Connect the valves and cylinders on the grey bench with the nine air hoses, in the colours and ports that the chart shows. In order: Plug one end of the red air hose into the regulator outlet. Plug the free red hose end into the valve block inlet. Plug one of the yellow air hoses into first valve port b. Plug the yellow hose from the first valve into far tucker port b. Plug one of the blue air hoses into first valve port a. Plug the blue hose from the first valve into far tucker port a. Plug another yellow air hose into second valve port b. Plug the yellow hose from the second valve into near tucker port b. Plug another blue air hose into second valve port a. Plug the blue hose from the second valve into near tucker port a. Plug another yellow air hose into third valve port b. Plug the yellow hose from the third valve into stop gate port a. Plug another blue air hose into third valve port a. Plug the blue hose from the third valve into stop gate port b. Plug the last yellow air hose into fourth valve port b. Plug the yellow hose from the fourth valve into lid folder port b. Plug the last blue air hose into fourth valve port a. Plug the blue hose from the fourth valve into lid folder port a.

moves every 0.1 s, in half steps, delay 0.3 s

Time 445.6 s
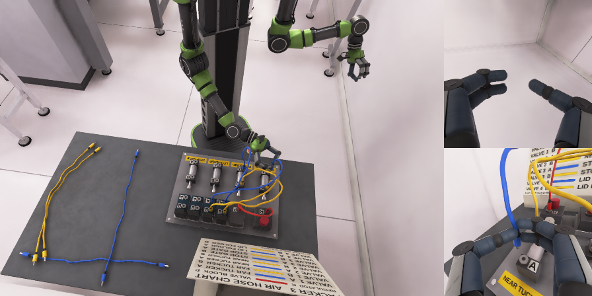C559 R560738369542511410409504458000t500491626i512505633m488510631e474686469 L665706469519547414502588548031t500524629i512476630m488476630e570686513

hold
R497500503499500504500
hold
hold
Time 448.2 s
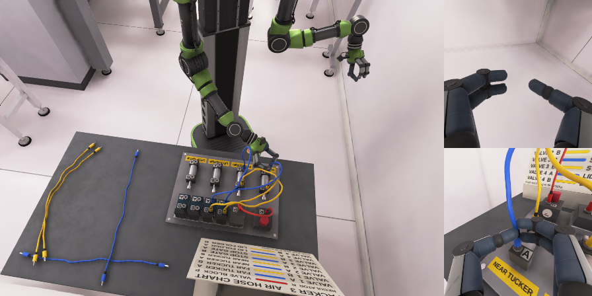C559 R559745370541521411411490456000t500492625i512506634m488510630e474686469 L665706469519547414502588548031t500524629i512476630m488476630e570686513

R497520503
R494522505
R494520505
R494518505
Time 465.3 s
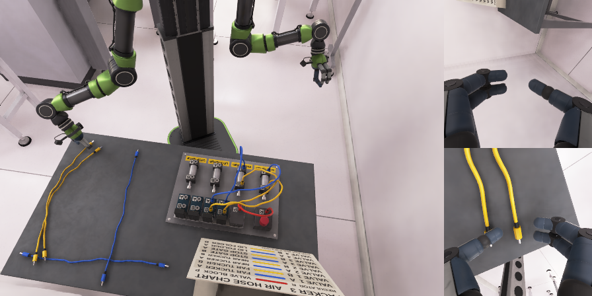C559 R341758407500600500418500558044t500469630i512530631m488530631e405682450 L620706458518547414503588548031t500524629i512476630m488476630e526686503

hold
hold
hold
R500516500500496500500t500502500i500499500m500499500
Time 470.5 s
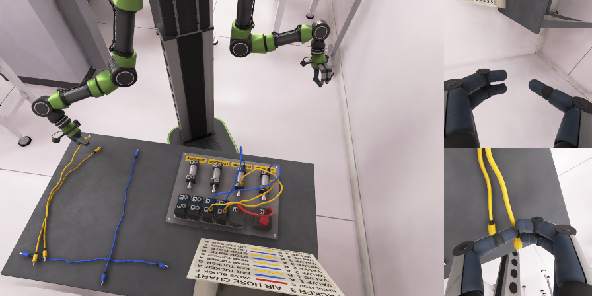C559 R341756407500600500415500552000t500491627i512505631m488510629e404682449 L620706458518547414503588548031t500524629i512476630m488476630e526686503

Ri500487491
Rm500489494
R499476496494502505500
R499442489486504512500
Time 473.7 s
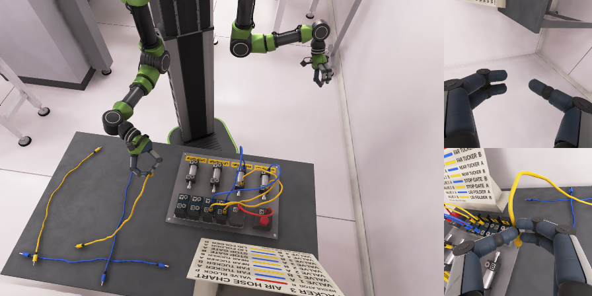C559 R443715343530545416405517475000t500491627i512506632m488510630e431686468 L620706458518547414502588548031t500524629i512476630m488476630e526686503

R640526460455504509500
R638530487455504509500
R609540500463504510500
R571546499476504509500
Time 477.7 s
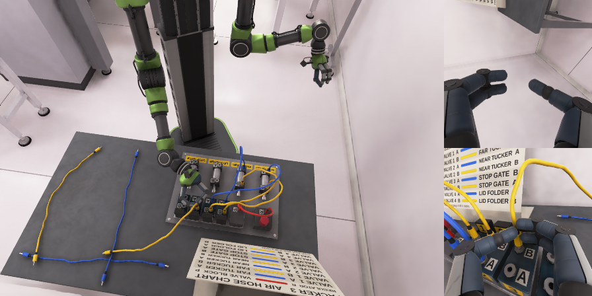C559 R481740327526514404403504475000t500491627i512506633m488510630e433685445 L620706458518547414502588548031t500524629i512476630m488476630e526686503

R499502502
R499504502
R499506502
R499506502
R497508501
R497508503
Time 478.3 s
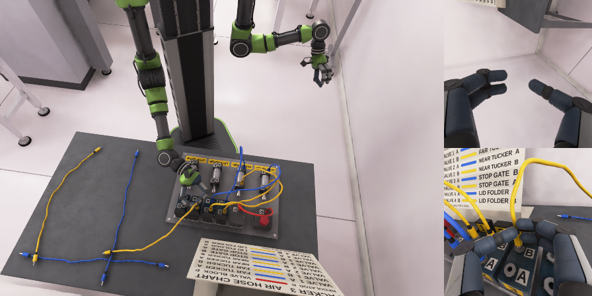C559 R481740327526514404403504475000t500491627i512506633m488510630e433685445 L620706458518547414502588548031t500524629i512476630m488476630e526686503

R497510503
R499514504
R499518504
R499520504
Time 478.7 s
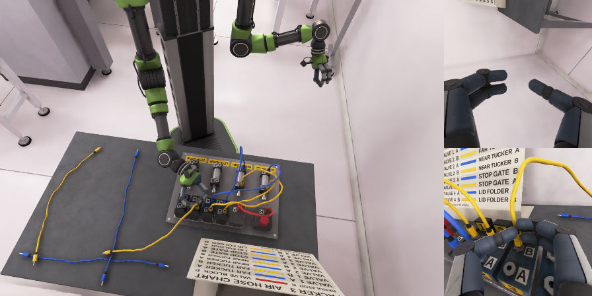C559 R481741327526513404403504474000t500491627i512506633m488510630e433685444 L620706458518547414502588548031t500524629i512476630m488476630e526686503

R497520503
R496520505
R497516503
R497516501
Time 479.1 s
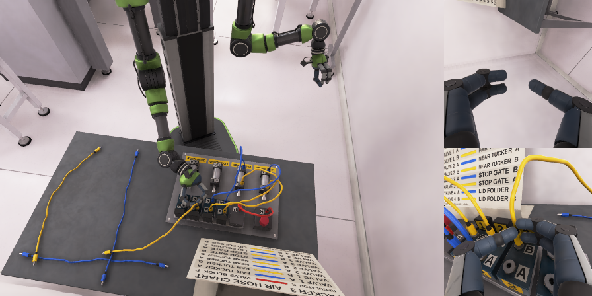C559 R481743328526513404403504474000t500491627i512505633m488510630e433684443 L620706458518547414502588548031t500524629i512476630m488476630e526686503

R499516497
R499516496
R500516494
hold
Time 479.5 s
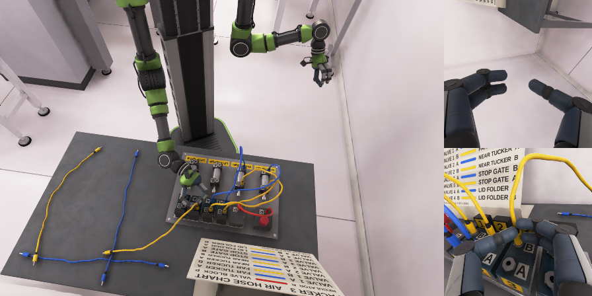C559 R481743328526513404403504474000t500491627i512505633m488510630e434684442 L620706459518547414502588548031t500524629i512476630m488476630e526686503

R499514497
R496512499
hold
hold
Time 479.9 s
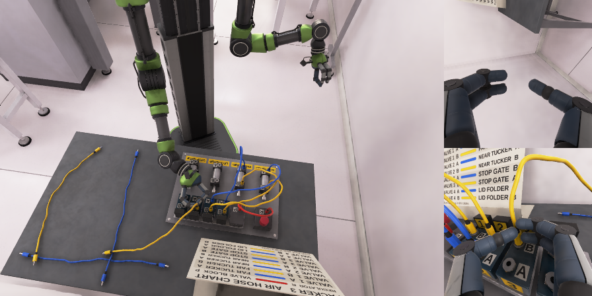C559 R482743328526513404403504474000t500491627i512505633m488510630e434684442 L620706459518547414502588548031t500524629i512476630m488476630e526686503

hold
hold
R497502501
R499494502
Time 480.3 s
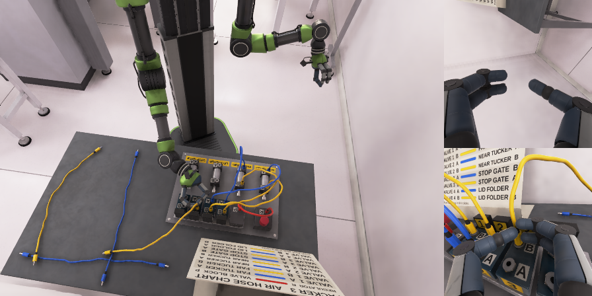C559 R482743328526513404403504474000t500491627i512505633m488510630e434684442 L620706459518547414502588548031t500524629i512476630m488476630e526686503

R499492502t500507495i500493493m500494496
Rt500495500i500506497m500504499
Rt500487502i500514498m500511500
Rt500484503i500517499m500513501
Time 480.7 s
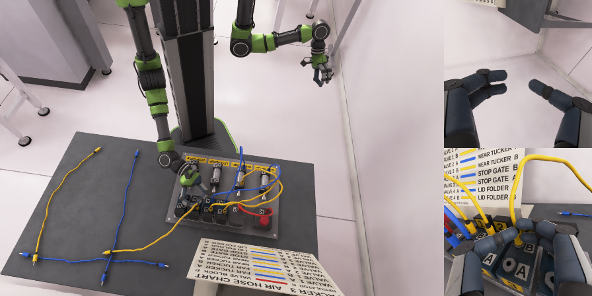C559 R482743328526514404403504475000t500491627i512505632m488510630e433685444 L620706458518547414502588548031t500524629i512476630m488476630e526686503

Rm500510502
Rt500495501i500507500m500504501
Ri500502500
R499496502
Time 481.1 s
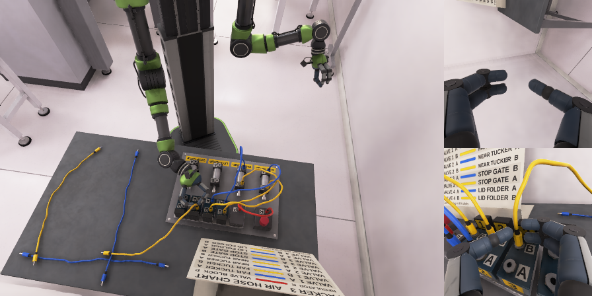C559 R482743328526514404403504475023t500479629i512518630m488520630e433685444 L620706458518547414502588548031t500524629i512476630m488476630e526686503

R497480510
R494464519t500496500i500504500m500505500
R489454534t500492500i500508500m500509500
R486456546t500496500i500504500m500504500
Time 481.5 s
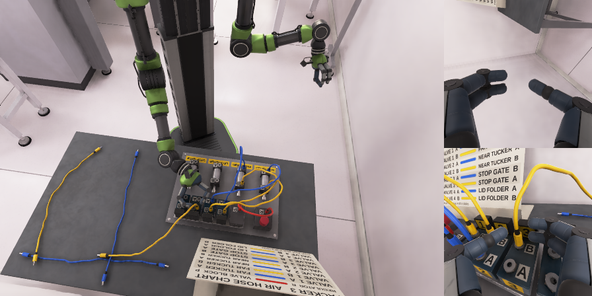C559 R482742328526514404403504475029t500476629i512523631m488522631e433685445 L620706458518547414502588548031t500524629i512476630m488476630e526686503

R482462564t500491504i500510504m500509504
R480464578498498499500t500495504i500504500m500503500
R479464588499492504500t500489510i500511510m500511510
R483456589499480510500i500506506m500506506
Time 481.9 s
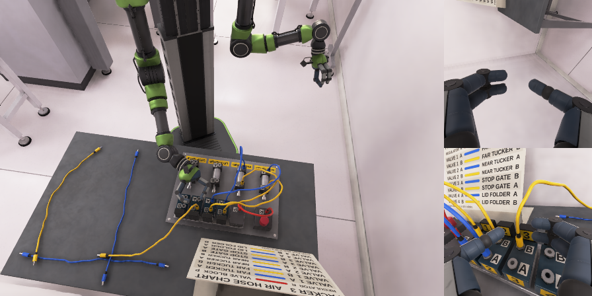C559 R480736333526514404403504475040t500471630i512528631m488528631e430686456 L620706458518547414502588548031t500524629i512476630m488476630e526686503

R503446566502466521500t500495505i500505507m500506507
R519440533505454531500t500503495i500495493m500496493
R533440487510448541500i500495493m500495493
R538444453515448547500t500508491i500492492m500492492
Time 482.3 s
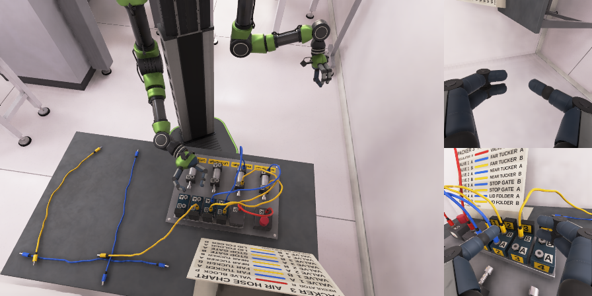C559 R477730346531515406405501469061t500460639i512538639m488538639e427685471 L620706458518547414502588548031t500524629i512476630m488476630e526686503

R533450422519450552500t500512494i500490496m500490496
R527454406521456555500t500501500i500500499m500499500
R518458403521462553500t500506496i500495498m500495498
R512462416521468548500t500503499i500496500m500496500
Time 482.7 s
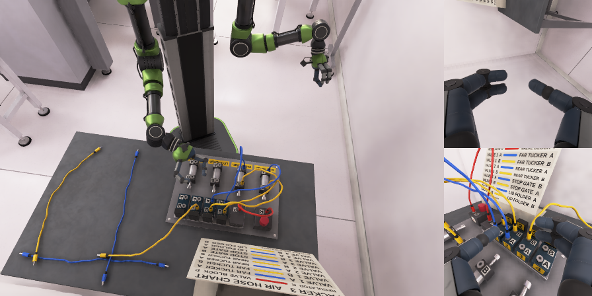C559 R484720345551528419419484443048t500466632i512531632m488531632e429686462 L620706458518547414502588548031t500524629i512476630m488476630e526686503

R507472444515478534500t500504497i500500499m500499498
Rt500511496i500493498m500493498
Rt500502500i500498500m500498500
Rt500505498i500494499m500495499
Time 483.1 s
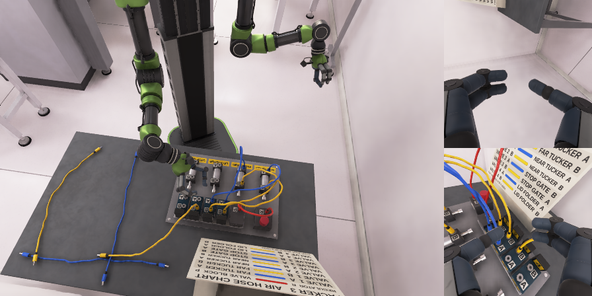C559 R487715331556551435439471426036t500473629i512526630m488526631e433683438 L620706458518547414502588548031t500524629i512476630m488476630e526686503

Rt500497502i500500501m500501501
Ri500501501
B502497500
B506489500
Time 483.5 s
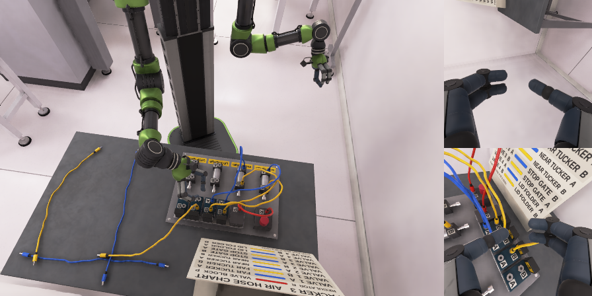C559 R487714329555556438444470423027t500478628i512522630m488522630e433683435 L620706458518547414502588548031t500524629i512476630m488476630e526686503

B513477501
B520465501
B525455501
B529448501
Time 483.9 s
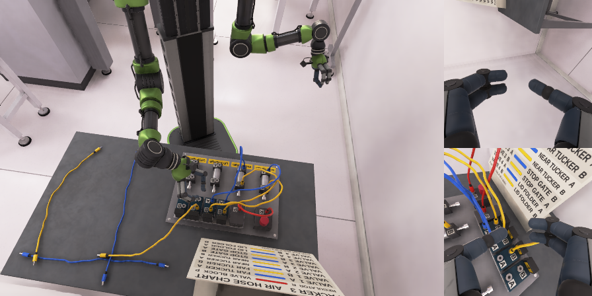C559 R486713327555556438444470423031t500476629i512523631m488523630e430683431 L619707457518547414502588548031t500524629i512476630m488476630e523686499

R495502494500500500500 B532444501
B533443501
B531445501
R502496507 B528451501
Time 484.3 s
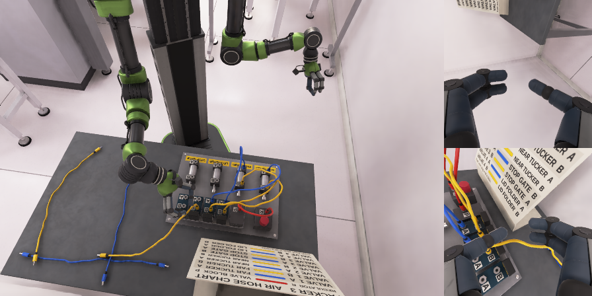C559 R473714309555556438444470423031t500476629i512523631m488524630e416683412 L605706439519547414502588548031t500524629i512476630m488476630e509686481

B523458501
B518468501
B511479500
hold
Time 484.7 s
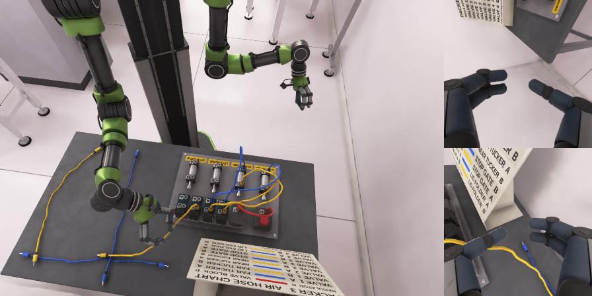C559 R458714289555556438444470423031t500476629i512523631m488524630e402683394 L590706419519547414502587549031t500524629i512476630m488476630e495686463

hold
hold
hold
hold
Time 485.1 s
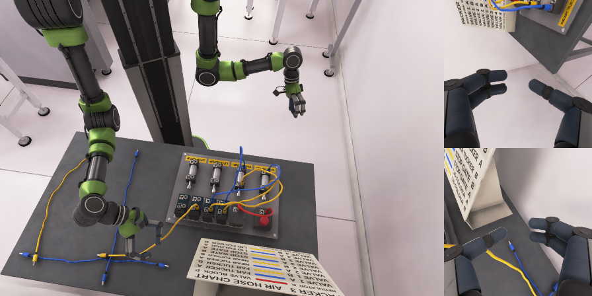C559 R452714282555556438444470423031t500476629i512523631m488524630e398683390 L584706413519547414502587549031t500524629i512476630m488476630e491686458

hold
hold
hold
hold
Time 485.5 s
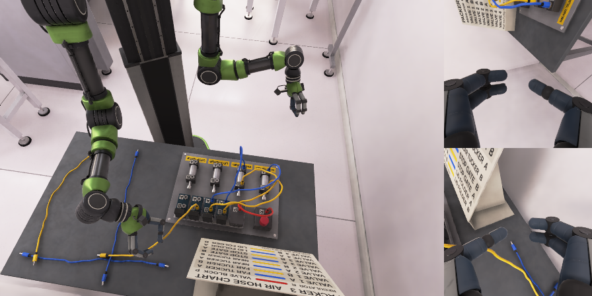C559 R454714284555556438444470423031t500476629i512523631m488524630e399683389 L586706414519547414502588548031t500524629i512476630m488476630e491686458

hold
hold
hold
hold
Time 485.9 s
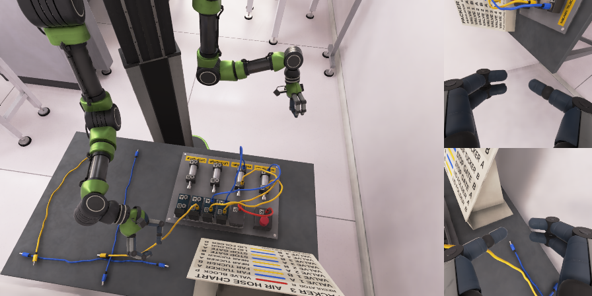C559 R453714283555556438444470423031t500476629i512523631m488524630e399683389 L585706413519547414502588548031t500524629i512476630m488476630e491686458

R478518497505496512500
R458540495509492524500
R428566490515488540500
R408588486519484552500
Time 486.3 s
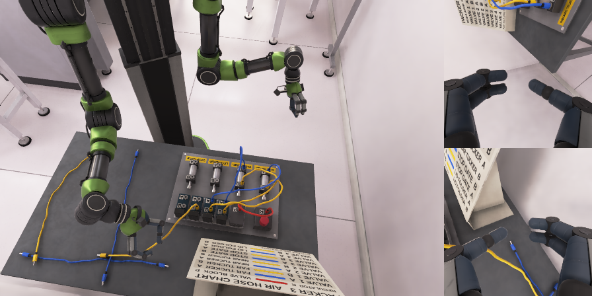C559 R453714283555556438444470423031t500476629i512523631m488524630e399683389 L585706413519547414502588548031t500524629i512476630m488476630e491686458

R392598485523482560500
R384602489527480563500
R380598494528480565500
R380594502530478566500
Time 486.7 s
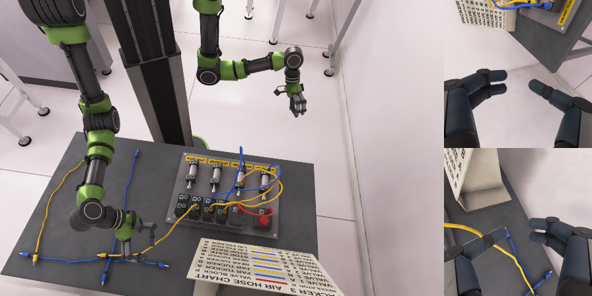C559 R442725281545571446457465417031t500476629i512523631m488524630e398680381 L585706414519547414502588548031t500524629i512476630m488476630e491686458

R388584517535476563500
R400574532538476558500
R429558541538478545500
R454544540532484533500
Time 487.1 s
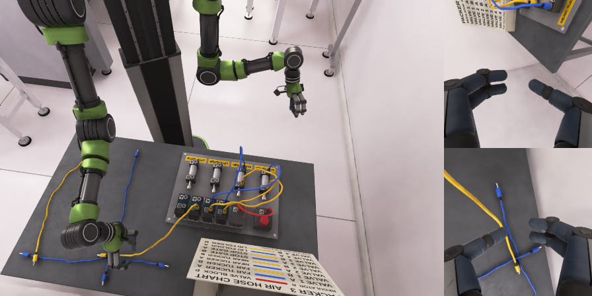C559 R423742280522590463480467408031t500476629i512523631m488524630e399675369 L585706413519547414502588548031t500524629i512476630m488476630e491686458

R478526531521490519500
hold
hold
hold
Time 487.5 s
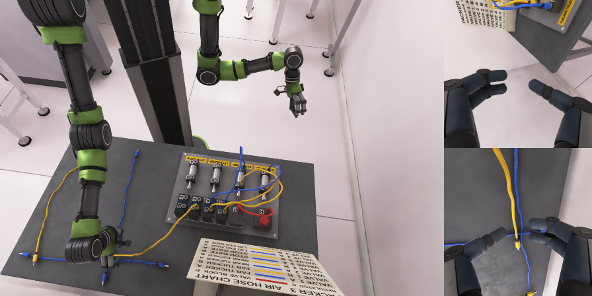C559 R411752286502598483497483402031t500476629i512523631m488524630e400670361 L585706413519547414502588548031t500524629i512476630m488476630e491686458

hold
hold
R495514494496500501500
R492528487491500501500
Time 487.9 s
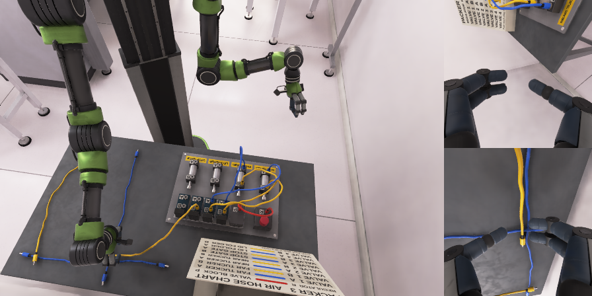C559 R410753288500599486499486401031t500476629i512523631m488524630e400669360 L585706414519547414502588548031t500524629i512476630m488476630e491686458

R489544482487500500500
R489548482487500500500
R491550489490500499500
R493548496
R496532501
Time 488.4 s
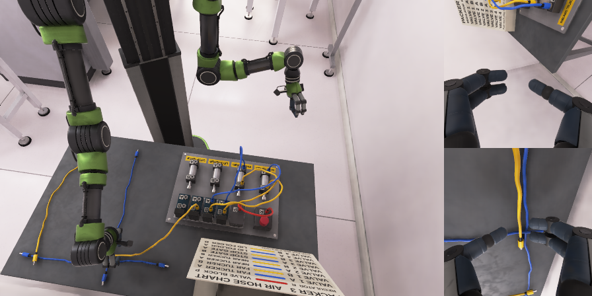C559 R409758286500598482499482402031t500476629i512523631m488524630e400667358 L585706413519547414502588548031t500524629i512476630m488476630e491686458

R497516501
hold
Rt500504500i500496500m500496500
Ri500495500m500495500
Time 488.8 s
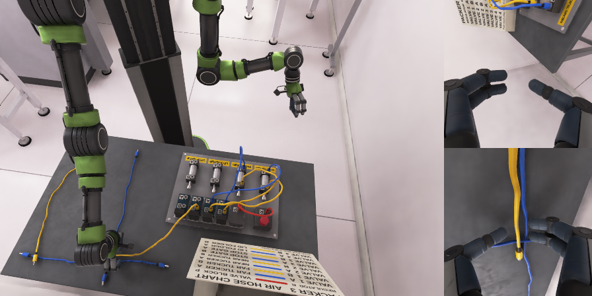C559 R408765284500598479499479402031t500476629i512523631m488524630e400665355 L585706413519547414502588548031t500524629i512476630m488476630e491686458

R499500502t500505500i500495500
Rt500504500i500495500m500495500
Rt500504500i500495500m500495500
Rt500504500i500495500m500495500
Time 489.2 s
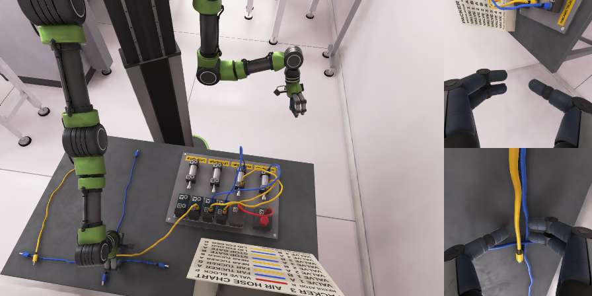C559 R408765284500598478499478402024t500479629i512520631m488520630e400664354 L585706413519547414502588548031t500524629i512476630m488476630e491686458

Rt500504500i500495500m500495500
Rt500504500i500495500m500495500
Rt500504500i500495500m500495500
Rt500504500i500495500m500495500
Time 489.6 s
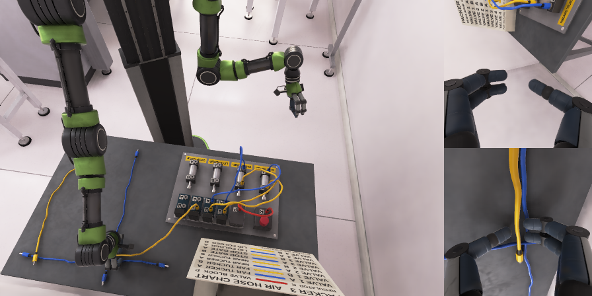C559 R408765284500598478499478402014t500483629i512515631m488515630e400664354 L585706413519547414502588548031t500524629i512476630m488476630e491686458

Rt500504500i500495500m500495500
Rt500504500i500495500m500495500
Rt500505500i500495500m500495500
Rt500500499i500494499m500494499
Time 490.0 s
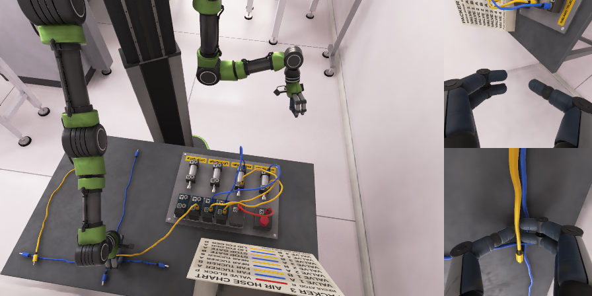C559 R408765284500598478499478402005t500488629i512509631m488510631e400664354 L585706413519547414502588548031t500524629i512476630m488476630e491686458

Rt500500499i500493499m500494499
Rt500505497i500496497m500496497
Rt500510495i500495496m500495496
Rt500513493i500494494m500494495
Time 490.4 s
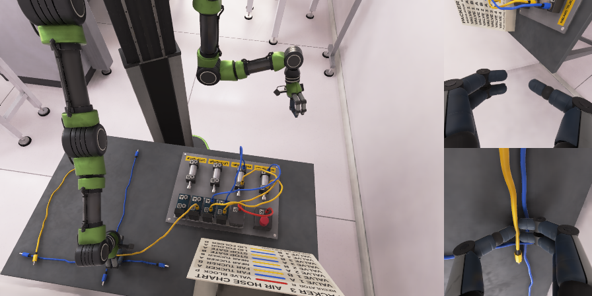C559 R408765284500598478499478402003t500487631i512507632m488507632e400664354 L585706413519547414502588548031t500524629i512476630m488476630e491686458

R498496506i500493495
R494492519502502501500t500510494
R487488534506504500500
R483488547510506501500
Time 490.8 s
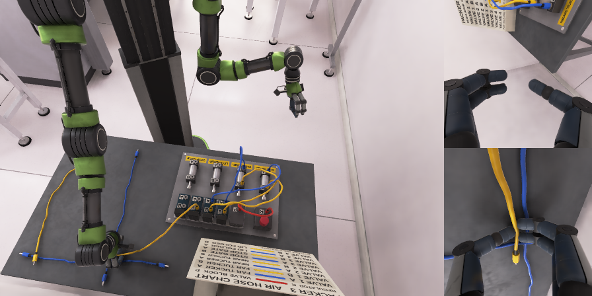C559 R408765284500598478499478402001t500489630i512506631m488507631e400664354 L585706413519547414502588548031t500524629i512476630m488476630e491686458

R481488555513508500500
R482494557515510498500
R482496559515510498500
R482502557515512498500
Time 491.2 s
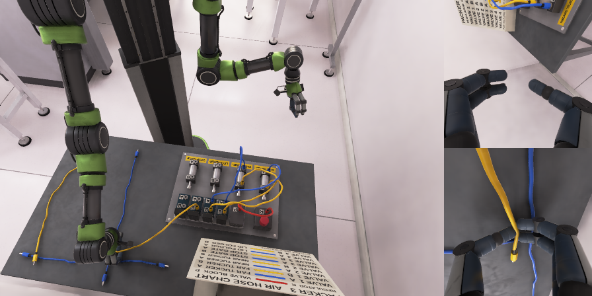C559 R406764289499598482497482402000t500489630i512506631m488507631e399670361 L585706413519547414502588548031t500524629i512476630m488476630e491686458

R482504559515512498500
R481506555515512498500
R482508551513510498500
R487506536509508499500t500506496i500497497m500497497
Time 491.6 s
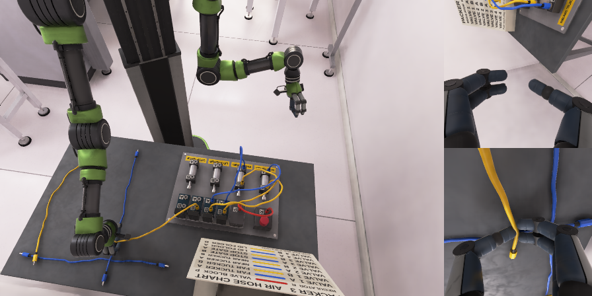C559 R403764298499599490491490401000t500489630i512506631m488507631e397673367 L585706413519547414502588548031t500524629i512476630m488476630e491686458

Rt500499498i500504499m500504499
Rt500494500i500509500m500508500
Rt500493500i500509500m500509500
Rt500494501i500508501m500507501
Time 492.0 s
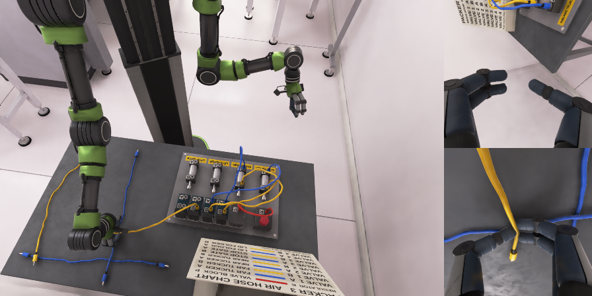C559 R401765306500600497485497401001t500489629i512507631m488507630e396675370 L585706413519547414502588548031t500524629i512476630m488476630e491686458

Rt500498500i500503500m500503500
hold
Rt500497500i500503500m500504500
hold
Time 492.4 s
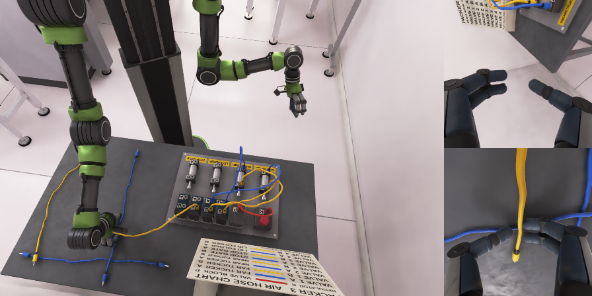C559 R401765306500600497484497401016t500483629i512516631m488516630e396675370 L585706413519547414502588548031t500524629i512476630m488476630e491686458

Rm500503500
hold
hold
R491498503
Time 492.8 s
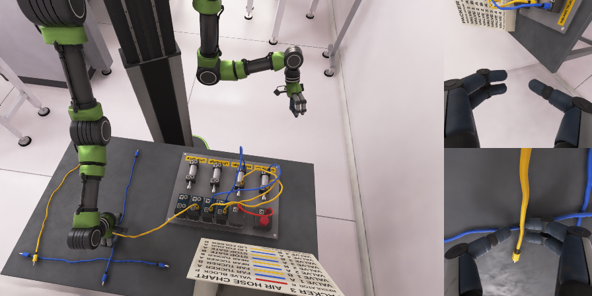C559 R401765306500600497485497401021t500480629i512519631m488519630e396675370 L585706413519547414502588548031t500524629i512476630m488476630e491686458

R482498505502500501500
R473498506
R470500508
R471500506
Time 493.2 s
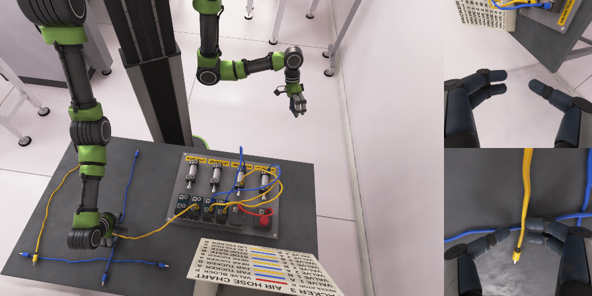C559 R400765306500600497485497401023t500480629i512519631m488519630e395675370 L585706413519547414502588548031t500524629i512476630m488476630e491686458

R475500507502500501500
R482498505
hold
hold
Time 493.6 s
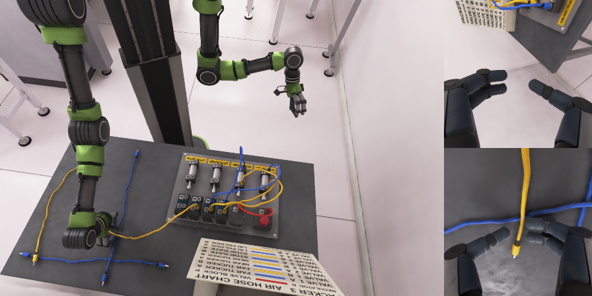C559 R396765307500600498485498401023t500480629i512519631m488519630e394675370 L585706413519547414502588548031t500524629i512476630m488476630e491686458

hold
hold
R492502504501514498500t500498500i500502500m500502500
R486504506501530498500t500497500i500503500m500503500
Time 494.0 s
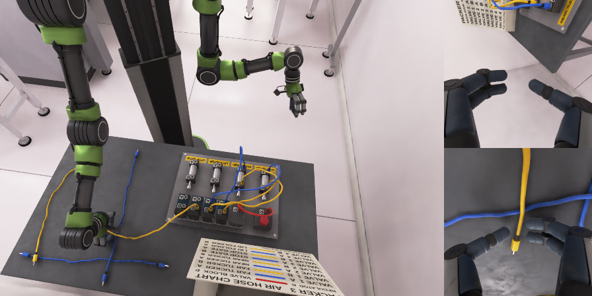C559 R394765307499600499485499401023t500480629i512519631m488519630e393675370 L585706413519547414502588548031t500524629i512476630m488476630e491686458

R479506508501542498500
R477508507501544498500
R481508507501534498500
R490510505
R497508503
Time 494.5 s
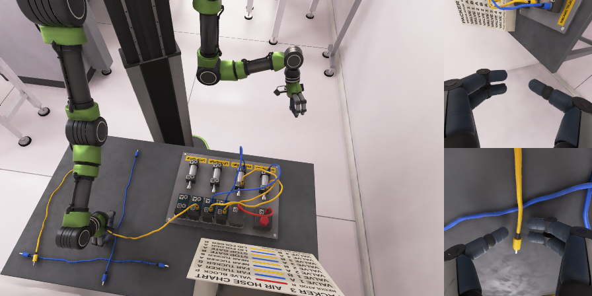C559 R392766308500600499470499405028t500477629i512522631m488522631e391675371 L585706413519547414502588548031t500524629i512476630m488476630e491686458

R500506500
hold
Rt500504500i500495499m500496500
Rm500495500
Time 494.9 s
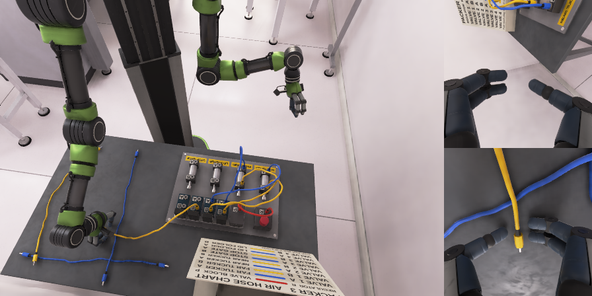C559 R390767308501600500459500409028t500477629i512522631m488522631e390675370 L585706413519547414502588548031t500524629i512476630m488476630e491686458

Rt500504501i500495500m500495500
Rt500504501i500495500m500495500
Rt500504501i500495500m500495500
Rt500505500i500495500m500495500
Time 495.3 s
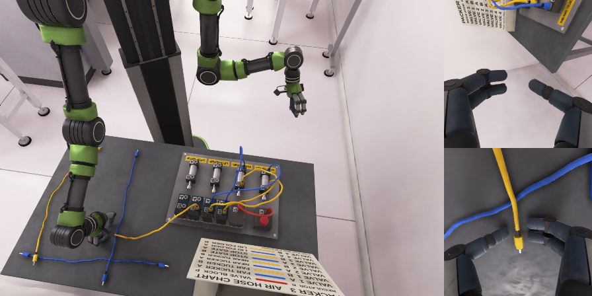C559 R390768308501600500459500409022t500480629i512519630m488519631e390675370 L585706414519547414502588548031t500524629i512476630m488476630e491686458

Rt500505500i500495500m500495500
Rt500505500i500495500m500495500
Rt500504501i500495500m500495500
R499500502t500499501i500495500m500500499
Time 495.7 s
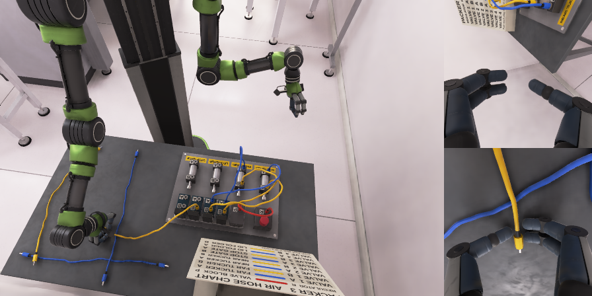C559 R390767308501600500459500409011t500485629i512513630m488514631e390675370 L585706414519547414502588548031t500524629i512476630m488476630e491686458

Ri500495500m500501499
Ri500494499
Ri500494499
Ri500494499
